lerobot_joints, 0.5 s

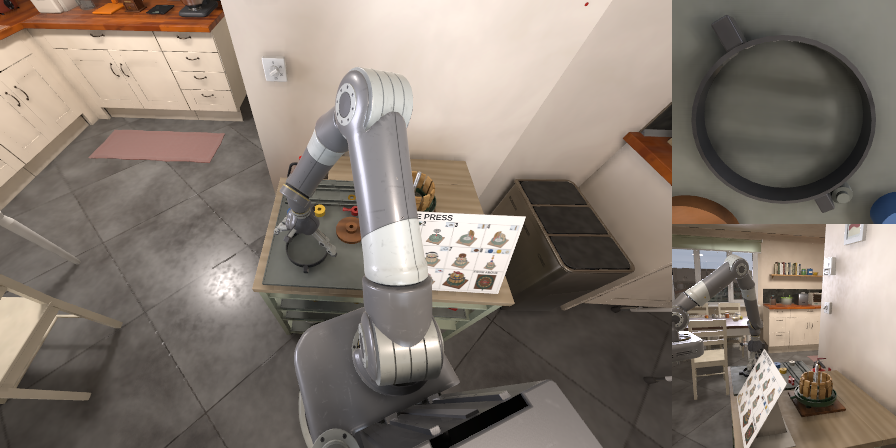R joints 14 46 25 115 -48 32 -8, 536 59 68, 0 0 -100, 77 64 0, 152, tips 0 -118 157, 30 118 160, 0 117 161, -30 118 160. Torso joints 828. Base. Camera 8 132 907, 55 -20 -81, -34 -94 0
{"j1.pos": 14.0, "j2.pos": 45.9, "j3.pos": 24.6, "j4.pos": 114.5, "j5.pos": -47.6, "j6.pos": 32.4, "j7.pos": -8.3, "grip.pos": 100, "thumb_x.pos": 0.0, "thumb_y.pos": -118.4, "thumb_z.pos": 157.0, "index_x.pos": 30.3, "index_y.pos": 117.9, "index_z.pos": 160.3, "middle_x.pos": 0.0, "middle_y.pos": 116.6, "middle_z.pos": 161.0, "ring_x.pos": -30.3, "ring_y.pos": 118.1, "ring_z.pos": 160.2, "t1.pos": 828.1, "forward.pos": 0.0, "left.pos": 0.0, "turn_left.pos": 0.0}

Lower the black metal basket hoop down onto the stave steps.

{"j1.pos": 13.1, "j2.pos": 47.2, "j3.pos": 23.5, "j4.pos": 114.1, "j5.pos": -48.0, "j6.pos": 31.1, "j7.pos": -7.2, "grip.pos": 100, "thumb_x.pos": 0.0, "thumb_y.pos": -114.3, "thumb_z.pos": 160.4, "index_x.pos": 30.3, "index_y.pos": 115.2, "index_z.pos": 161.3, "middle_x.pos": 0.0, "middle_y.pos": 116.2, "middle_z.pos": 161.8, "ring_x.pos": -30.3, "ring_y.pos": 116.5, "ring_z.pos": 162.1, "t1.pos": 828.1, "forward.pos": 0.0, "left.pos": 0.0, "turn_left.pos": 0.0}
